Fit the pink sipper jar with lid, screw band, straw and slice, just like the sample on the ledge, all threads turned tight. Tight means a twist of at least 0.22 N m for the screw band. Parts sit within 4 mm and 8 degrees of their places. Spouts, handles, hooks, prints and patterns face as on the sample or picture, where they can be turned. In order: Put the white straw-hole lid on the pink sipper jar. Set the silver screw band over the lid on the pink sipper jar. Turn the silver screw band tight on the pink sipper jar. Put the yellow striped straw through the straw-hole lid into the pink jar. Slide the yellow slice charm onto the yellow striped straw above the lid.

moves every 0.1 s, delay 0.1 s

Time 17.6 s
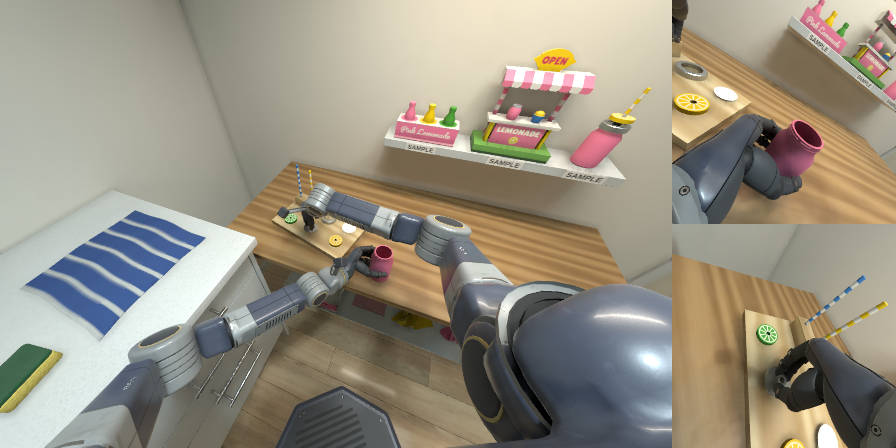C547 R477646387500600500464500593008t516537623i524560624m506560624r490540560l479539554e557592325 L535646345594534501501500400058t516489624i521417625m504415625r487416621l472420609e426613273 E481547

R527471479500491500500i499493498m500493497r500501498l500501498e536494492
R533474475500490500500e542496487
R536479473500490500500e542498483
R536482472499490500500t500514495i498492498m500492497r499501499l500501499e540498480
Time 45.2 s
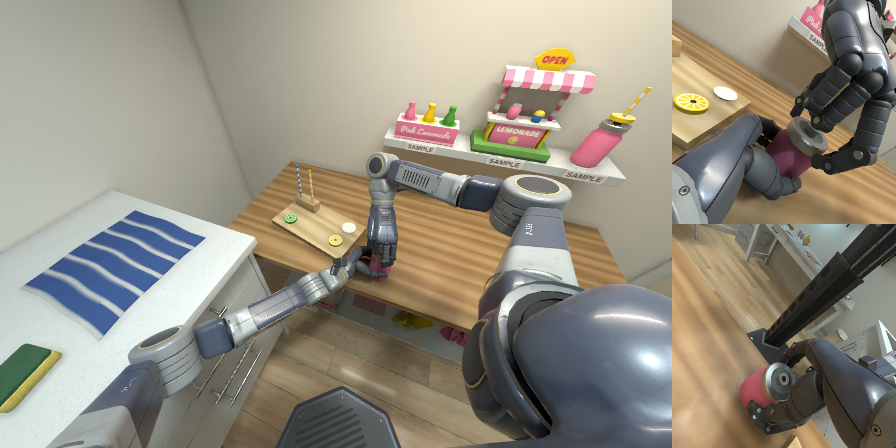C547 R534630346500600499501499400061t515508624i524584625m507585625r490540566l479539559e584568322 L534646345594535501501500400058t515489624i521417625m505416625r488416621l472420609e426613273 E481547

R500499499500504500500t500511500m500488500
R500499500500505500500t501511499i499496500m500496499r500500499
R499499500501510500500t503527495i498489498m499490496r500500497l500500498
R499500499501517500500t505541489i497482496m499482493
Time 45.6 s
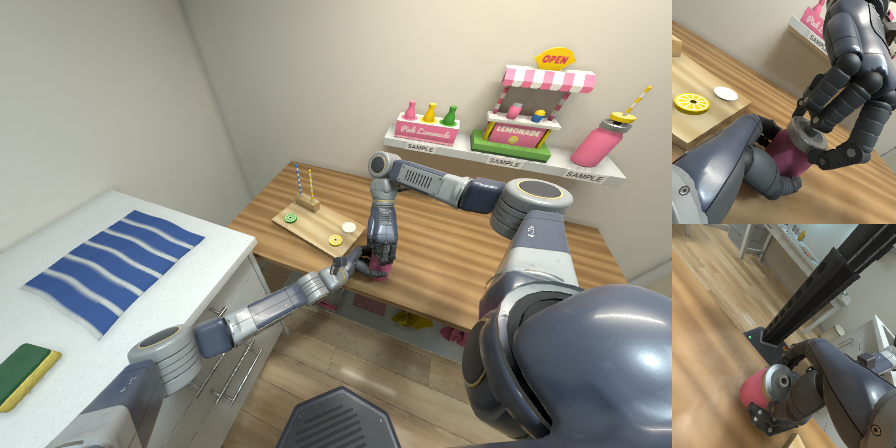C547 R534630346500600499495499400053t514511625i525579626m507580626r490540566l479539559e585568322 L534646345594535501501500400058t516489624i521417625m505415625r488416621l472420609e426613273 E481547

R499499499500527500500i498480496r500500497l501500497
R499499499500536500500t504540488i498477495m500478494r500500497e522508482
R500499498500541500500r500500497l501501497
R500499498500544500500r500500497e529507472
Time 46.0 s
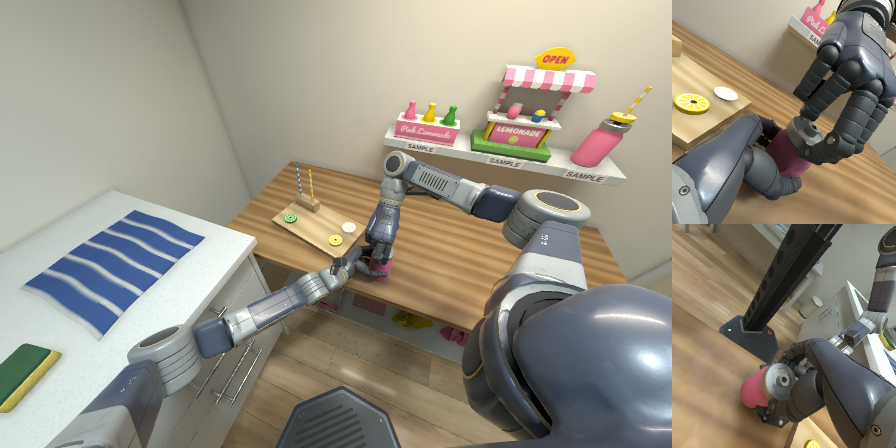C547 R534630346501600499450500413051t514513624i525580625m506580625r490540562l479539556e595573313 L534646345594535500501500400058t516489624i521417625m505416625r488416621l472420609e426613273 E481547

R499499499500546500500
R499499499500547500500t505541488i496478496r500501497l500500498e528504466
R499499499500547500500
R499499499501547500500e523499464
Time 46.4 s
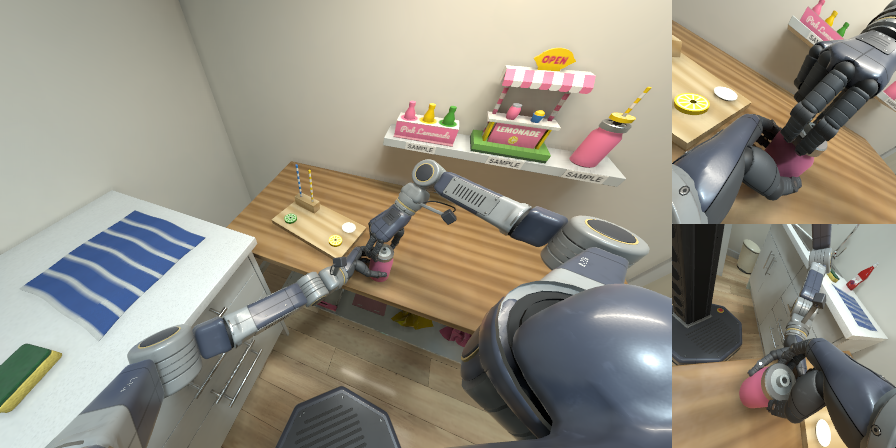C547 R534630346500600499409500459051t514513624i525579625m506579625r490540559l479540554e605574303 L534646345594535501501500400058t516489624i521417625m505415625r488416621l472420609e426613273 E481547

R499499499501546500500r499501498l500501499
R499499499500546500500e516487472
R499499499500543500500
R498499499500538501500r500502499l500501499
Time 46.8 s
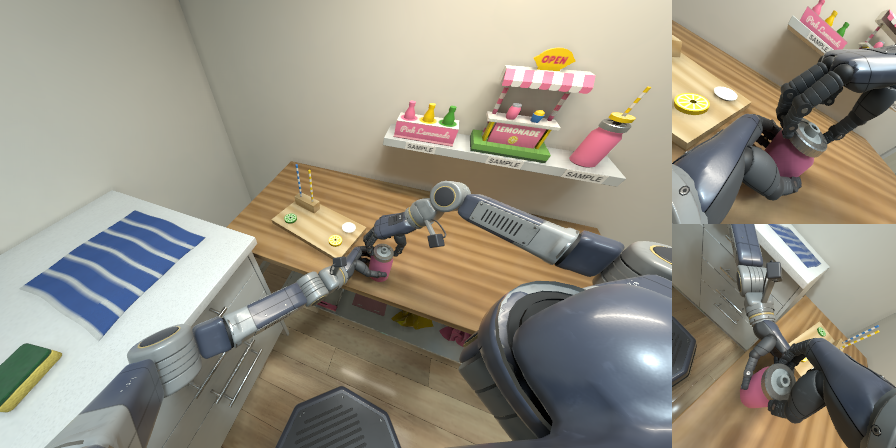C547 R534630346501600499404501528051t514513624i524579625m506579625r490541557l479541552e614571288 L534646345594535501501500400058t515489624i521417625m505415625r488416621l472420609e426613273 E481547

R498499499500535501500e503500492
R498500499500535500500e499532491
R499500499500536500500e492549494
R500499500501532500500
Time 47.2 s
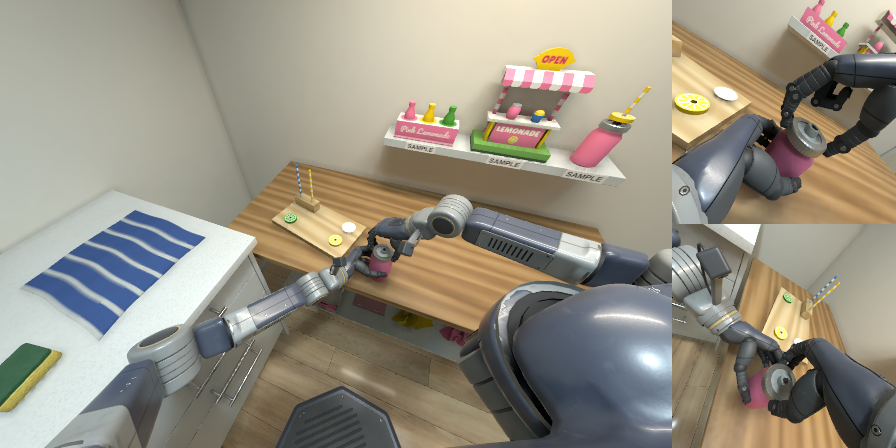C547 R534631346500600499438501579051t513513624i524579626m506579625r490543556l478542551e615578283 L534646346594535501501500400058t515489624i521417626m505416625r488416621l472420609e426613273 E481547

R499499501501526500500
R499499500500522500500t508541488
R499499500500521500500
R500499500500520499500
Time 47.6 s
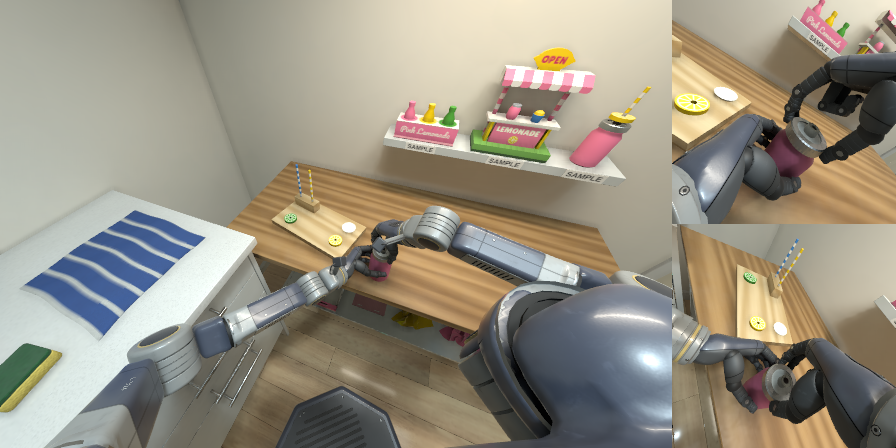C547 R534630346500600499468501595051t511513624i524579626m506579625r490543556l478542551e612584284 L534646346594534500501500400058t515489624i521417626m505415625r488416621l472420609e426612273 E481547

R500499500500517499500
R500499500500511499500t513542488
hold
R501499499500503500500t517542487
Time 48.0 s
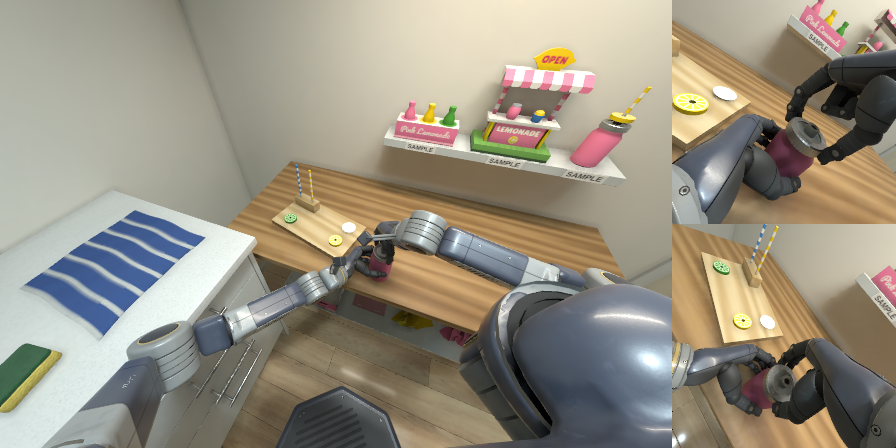C547 R533630346500600499490501599050t507513624i525577626m507579625r490543556l478542551e609589288 L534646345594534499500499400058t515488624i521417626m505415625r488416621l472420609e426611274 E481547

hold
Rt518542487
R500499500500504499500
R500499500500507499500
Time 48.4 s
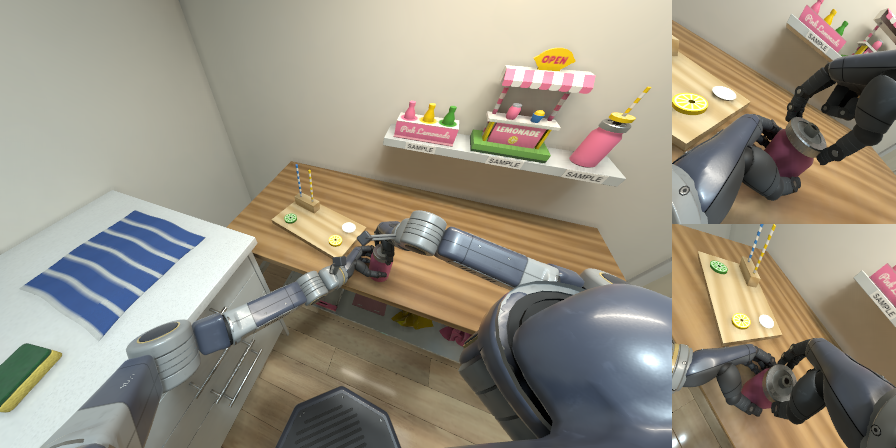C547 R534631346499600499491501600050t509513624i525577626m507579625r490543556l478542551e608589288 L534646345594534499499499400058t515488624i521417626m505415625r488416621l472420609e425611274 E481547

R500499500500509500500t517543487m498479493
R500499500500509500500 Lt504460489i499523496m500516496
R500499500500507499500
hold
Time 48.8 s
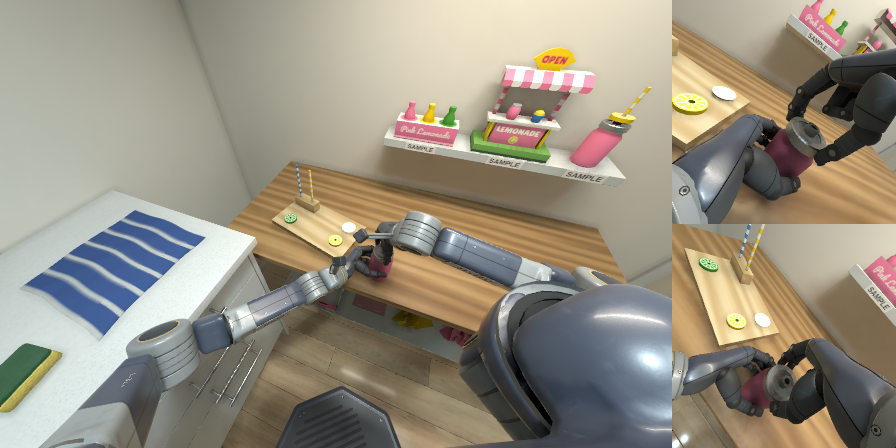C547 R533631346499600499499501600050t512513624i525577626m506579625r490543556l478542551e607590290 L534646345594534499499499400057t514488624i521417626m505415626r488415621l472420609e425611275 E481547

Rt517543486
hold
Rt514535492i497483497m499483496
Rt505514499i498494499m500493499
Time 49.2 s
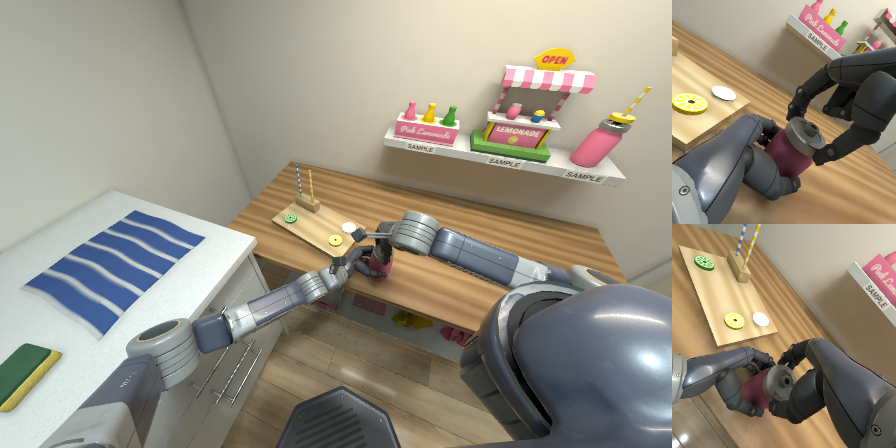C547 R533631346500600499501501600050t513513624i525577626m506579625r490543556l478542551e606591291 L534646345594535499499499400057t514488624i521417626m505415625r488415621l472420609e425611275 E481547

R501498499t498499500i500501500m500501500
Rt499498500i500502500m500502500
R500497499t501498500i500503500m500503500e500497504
R499493499t501497500i500504500m500504500e500495505
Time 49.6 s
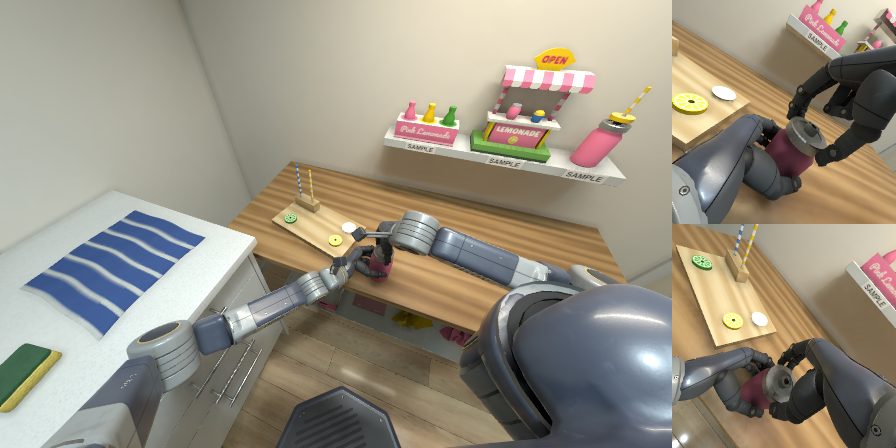C547 R534630346500600499502501600055t511510624i526579626m506581626r490543556l478542551e606591291 L534646345594535499500500400057t516489624i521417625m505416625r488416621l472420609e426612274 E481547

R499489498t502491499i499510500m500510500r500499502l500499501e500495505
R499484498t502490500i499511500m500512500r500498506l501498505e501493506
R499480499t502494500i498508500m500506500r500498504l500499504
R500485499500500500500t502499500r500497504l500499503
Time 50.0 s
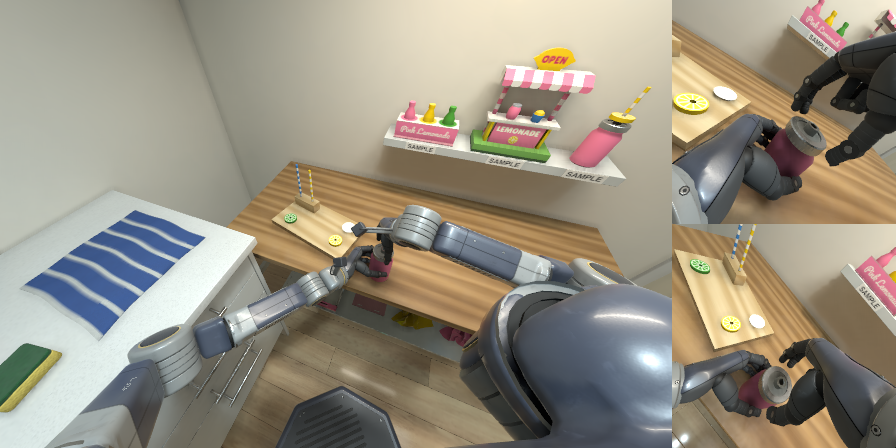C547 R534626346500600499503501600072t513502624i525589626m506590626r490542558l478540553e606588294 L534646345594535500501500400057t516489624i521417625m505416625r488416621l472420609e426613273 E481547

Rr500498504l501498503
Rt501501500
Rl501499502
Rr500500501l500500501
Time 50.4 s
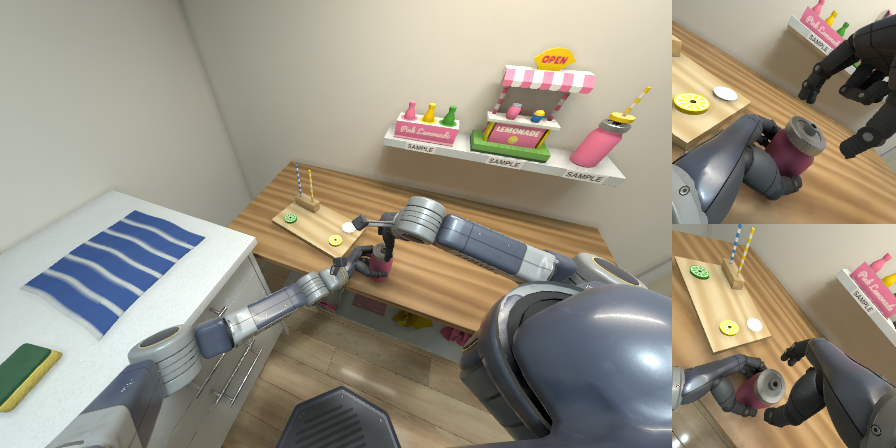C547 R534622346500600499503501600076t515501624i524592626m506592626r490539564l479538557e606586295 L534646345594535501501500400057t517489624i521417625m504416625r488416621l472420609e426613273 E481547

Rt500499500i499501500m500496499
Rt500495501i497506500m499480492
Rt500490500i494510499m499459474r500501501l500501501
Rt500489499i493511498m500459459
Rt500492498m501475459r500501501
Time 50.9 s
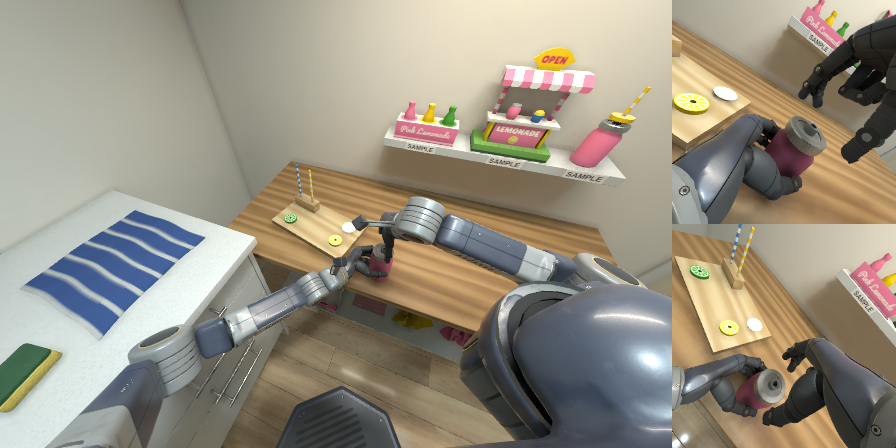C547 R534622346500600499503501600073t515495625i520599626m505568616r490539565l479538558e606586295 L534646345594535501501500400057t517489624i521417625m504416625r488416621l472420609e426613273 E481547

R499499499
Lt501460489r501506500
hold
R499499499t500508501i499497501
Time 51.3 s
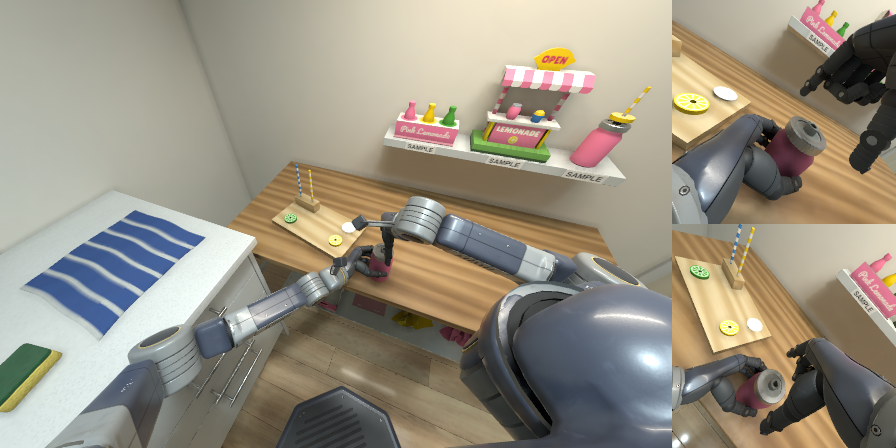C547 R534622346500600499503501600071t515488623i516606624m506543575r490540566l478539559e606586295 L534646345594535501501500400057t517489624i521417625m504416625r488417621l472420609e426613273 E481547

R497497505t500516502i499489502
R494494512500500502500t500515499i500489502
R492494518501501507500t500512493i500488499
R490496523502501513500t500511486i500490493
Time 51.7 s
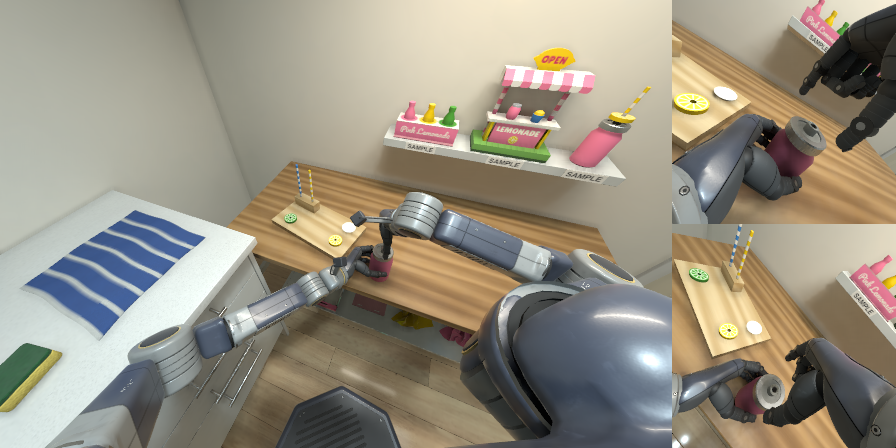C547 R533621349499600499503501600052t515502624i515596626m506543575r490540566l478539559e605586297 L534646346594535501501500400057t516489624i521417625m505416625r488417622l472420609e426613273 E481547

R490497526502501516500t501510485i500490488e498513493 Lt500459489
R489497528502501518500t501512489i501489484e497514493
R489497529503502518500t502513494i502490488e495517494
R489498529503502518500i501490494e492518496
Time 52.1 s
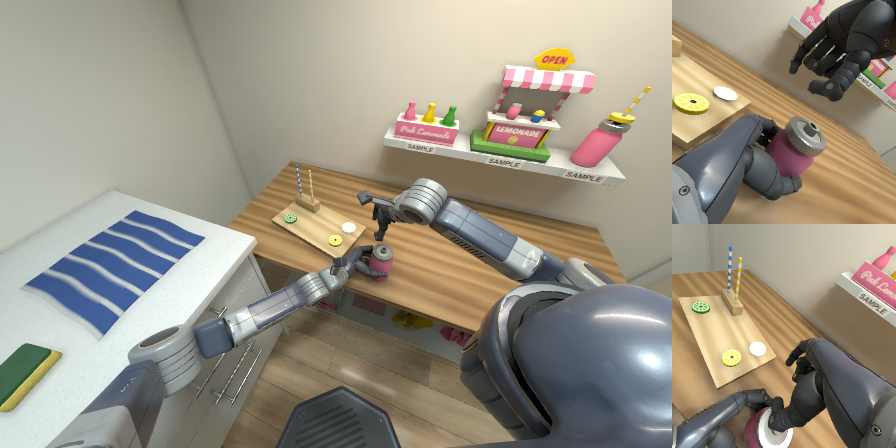C547 R526619363473596502505499600027t516518608i516578611m506543575r490540566l478539559e603594294 L534646345594535501501500400057t516489624i521417625m504416625r488417622l472420609e426613273 E481547

R488499529503501519500i501491499e491518497
R488500529503501519500t500499500i501495500
R488499528502502518500i500497500
R488499528502502518500t500499500i500499500
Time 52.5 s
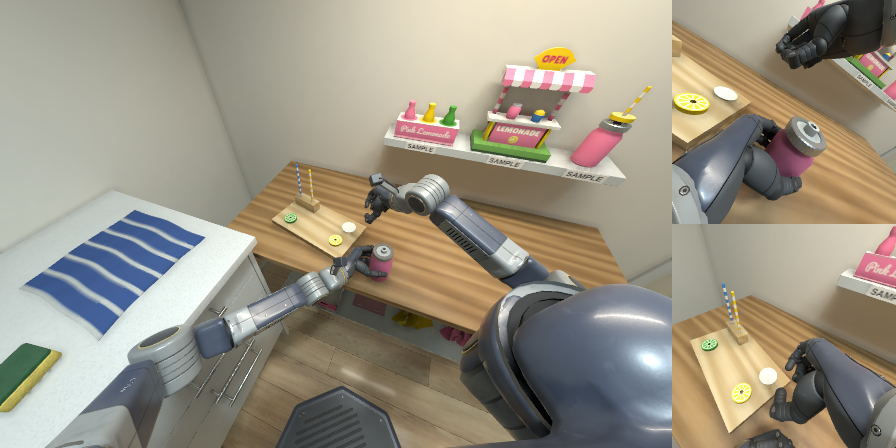C547 R520619376447585506508498600016t517524606i517569608m506543575r490540566l478539559e598601294 L534646345594535501501500400057t516489624i521417625m505416625r488416622l472420609e426613273 E481547

R488500529503501518500i500498500m500500499
R487501529503501518500t500505499i501494498m500500498r500500498l501500499e486511506
R486500528502502518500t500501500i500499500m500501500r499500500l501500500e485509508
R486500528502502518500t500501500i500502500r500500501l500500501e483509509
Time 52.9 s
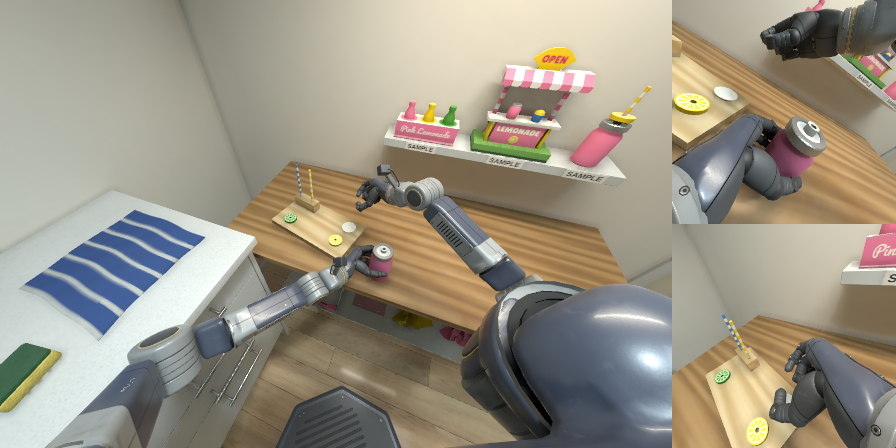C547 R515618388428569508509498600015t517525606i517566607m506543574r490540565l479539559e594605295 L534646345594535501501500400057t516489624i521417625m505416625r488416622l472420609e426613273 E481547

R485500527503502518500l500500501e480509510
R484500527503502518500
R483500526502501519500
R481500525502501519500
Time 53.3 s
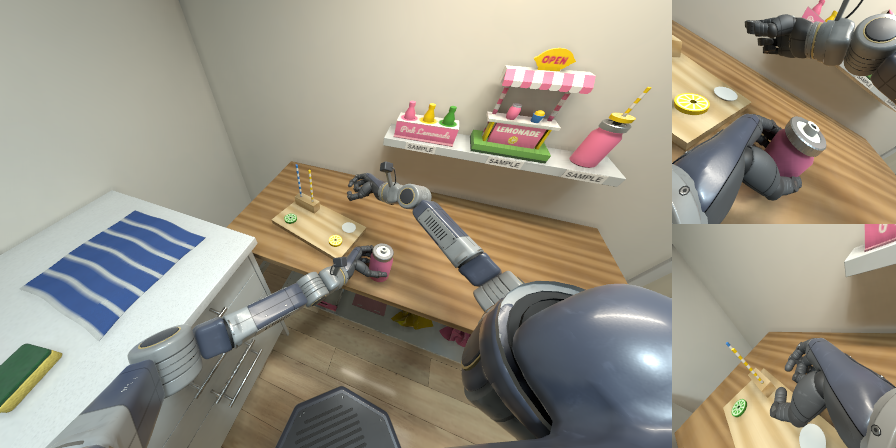C547 R508618401412547512512498599015t517526606i517568607m506544574r490540566l479539560e585609300 L534646345594535501501500400057t516489624i521417625m504416625r488416622l472420609e426613273 E481547

R478501523503502518500
R474501519503502518500
R471501513502502518500
R469501508502502517500
